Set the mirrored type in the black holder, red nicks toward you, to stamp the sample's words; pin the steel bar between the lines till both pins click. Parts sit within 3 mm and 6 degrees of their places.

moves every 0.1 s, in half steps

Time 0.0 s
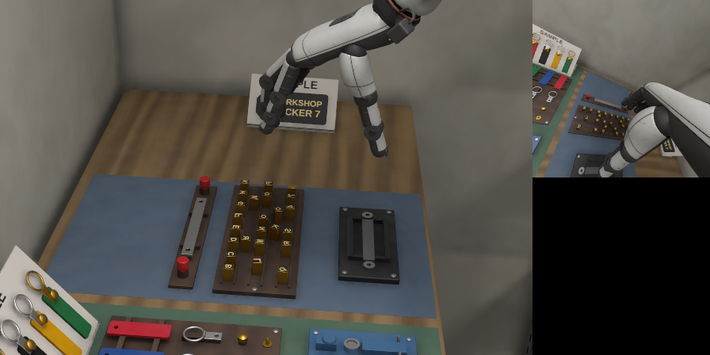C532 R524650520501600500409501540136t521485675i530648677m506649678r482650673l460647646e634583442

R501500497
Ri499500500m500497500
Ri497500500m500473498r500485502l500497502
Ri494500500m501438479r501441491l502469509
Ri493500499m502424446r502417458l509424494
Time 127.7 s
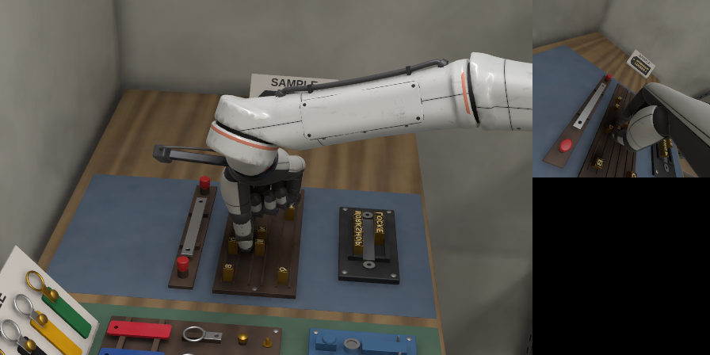C532 R498696523502600503514496599000t521552676i523580678m509561602r486557590l470556581e595608460

R505452497500490500500i502488496m500500495r500500496l501501497
R512456498500466500500r500500496l501501497
R523470496501444502500m500500496r500501496l500501497
R528484496501430502500m500500496r500501496l500500497
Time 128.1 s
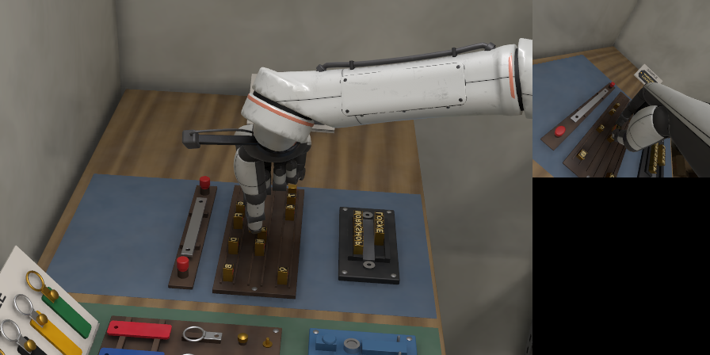C532 R502687523501600504484497599000t521552676i523580678m509562596r486557585l470558576e606605457

R529494495501426502500t502513496m500500496r500501496l500501497
R527498494501432502500m500500496r499501496l500501497
R525500495499440503500
R521500497499448503500m500501497r499502498l500501498
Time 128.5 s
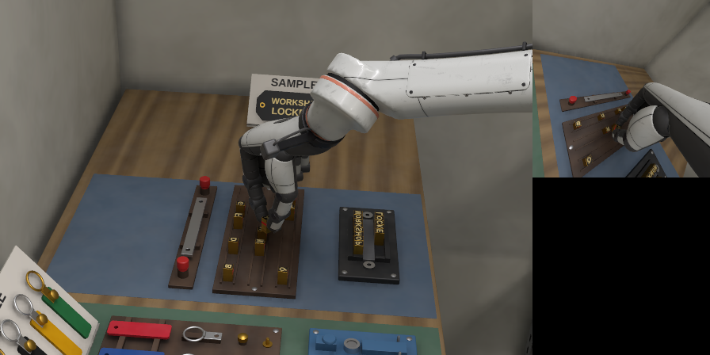C532 R506687523500600503442497582000t521552676i523580678m509562592r486558581l469559573e622603452

R518498499499456503500
R517498497499458503500m500502498r500502499
R517500497501460502500
R517500497501460502500
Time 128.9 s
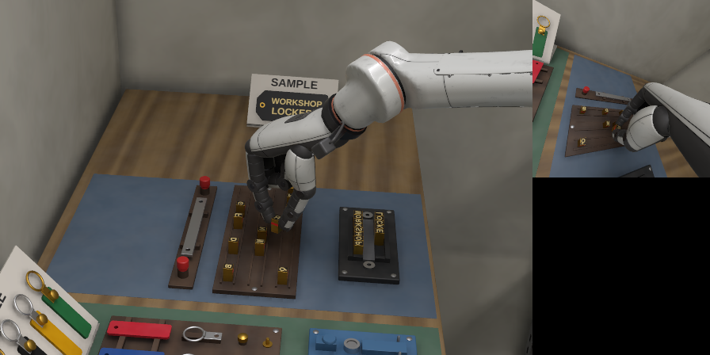C532 R510687522498600503417497555000t521552676i523580678m509564589r486560580l469559572e627603449

R517500497498460501500
R515500498498460501500
R515500498498460501500
R517500497498458501500
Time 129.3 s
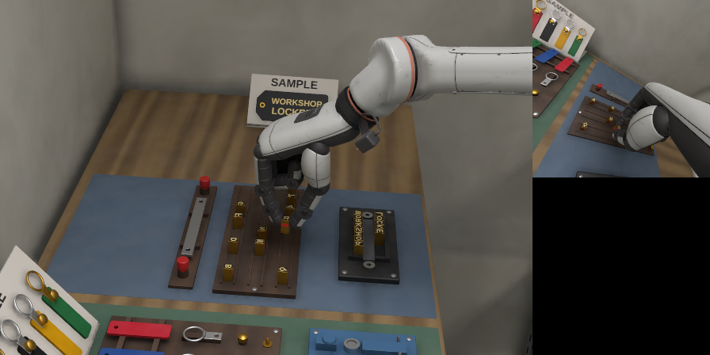C532 R513687522497600502404496527000t521552676i523580678m509564589r486560580l469559572e626603449

R517500497498454501500
R517500497498452501500
R521502497497444499500
R524502498498438497500
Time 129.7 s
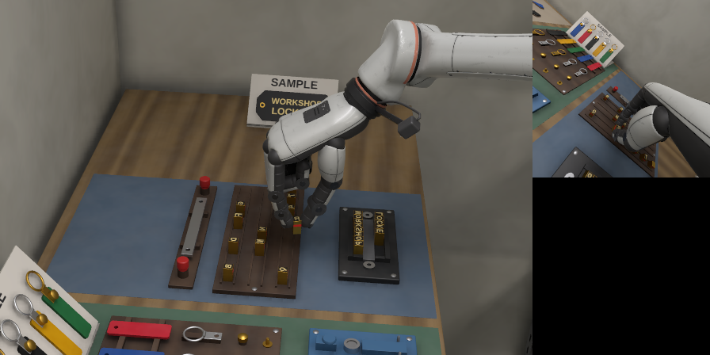C532 R517687522496600500401496487000t521552676i523580678m509564589r486560580l469559572e621603453

R526502497498432497500
R528502496496426497500
R528502496496424497500
R529504498498424497500
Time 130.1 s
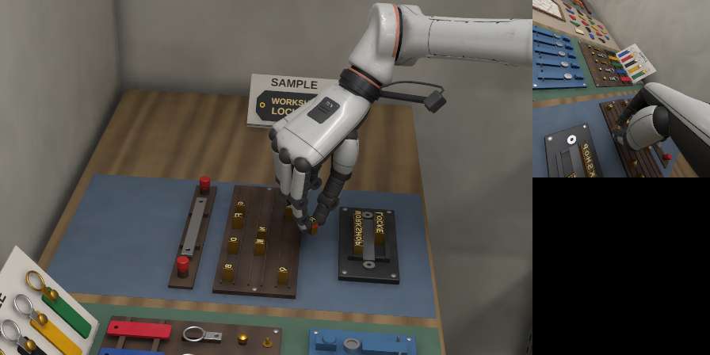C532 R523686521496600499423496436000t521552676i523580678m509564589r486560580l469559572e613605465

R523524496497440495500
R512552498497464495500
R505560497497482495500
R504546495
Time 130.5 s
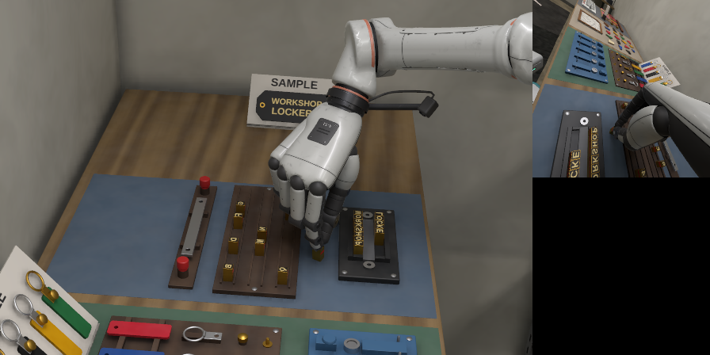C532 R525696521498600497441496419000t522559674i524575677m509564589r486560580l469559572e606608473

R503526498t500507498r499501499
R503520498t501503499i501494498
Rt500498501i500498499m500499502r500500501l501499502
Rm500499504r500499503l501499503
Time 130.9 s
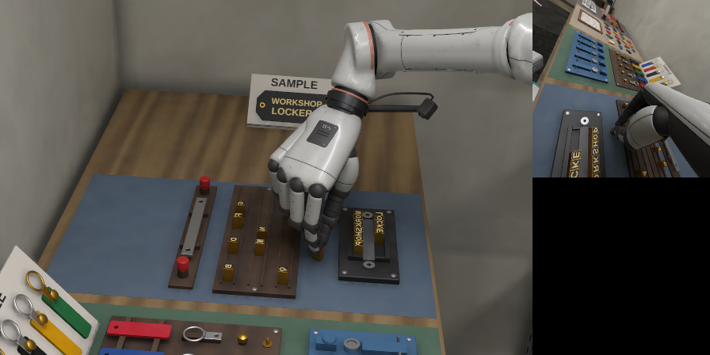C532 R525696521498600497441496419000t521560674i523577677m509563590r486560580l469559573e605608474

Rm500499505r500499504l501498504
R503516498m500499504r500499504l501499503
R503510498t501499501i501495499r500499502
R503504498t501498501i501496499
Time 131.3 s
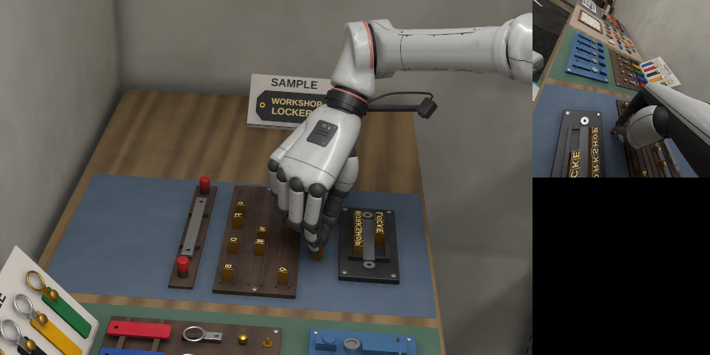C532 R525696521498600497441496419000t521559674i523577677m510562595r486559585l470557577e605608474

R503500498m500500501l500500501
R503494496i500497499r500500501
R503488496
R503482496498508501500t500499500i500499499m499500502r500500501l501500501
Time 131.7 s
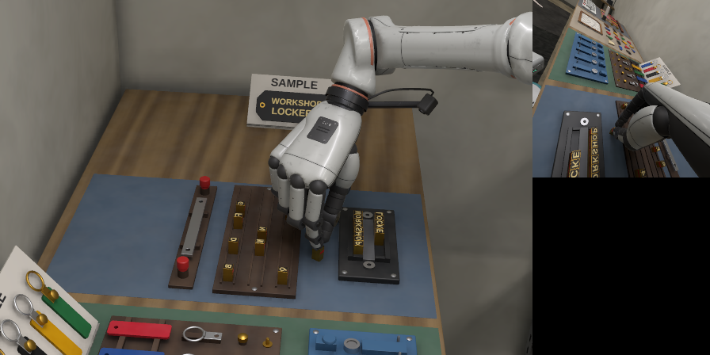C532 R525694521499600496441496420000t522557675i523576677m510562596r486559586l469557577e605608474

R503480498498520501500t500495501i499504501m499500503r500500503l501500502
R504486500497538504500t500491501i499509501m499502505l500500504
R504492500497556504500t500491501i499510501m500502505r500500503l500500504
R505498502497566504500t500494501m500500503r500500503
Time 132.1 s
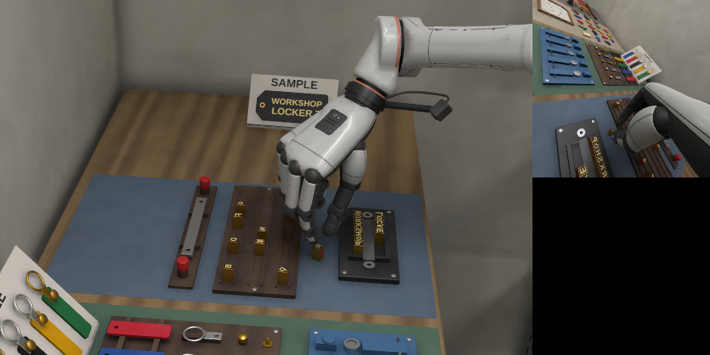C532 R526692522496600495418494443005t521548676i523584678m509564602r486559589l469557582e611605467

R505498502499570507500m500499502r500500503l500500502
R507498501500572509500m500499502r500500503l501499502
R506498499500572509500m500499502r500499502
R504500500502568508500
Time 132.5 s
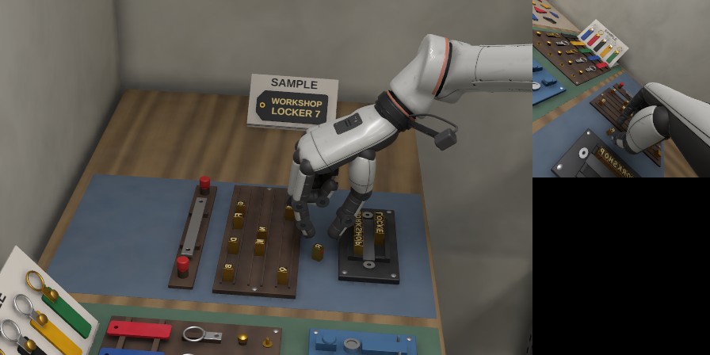C532 R526692523490599497401489494007t521546677i523586678m509563605r486558593l470556584e623603452

R503500498503564505500m500499501r500499501l501499501
R505498497503558505500r500499501
R504498495503550505500
R503498496505542504500
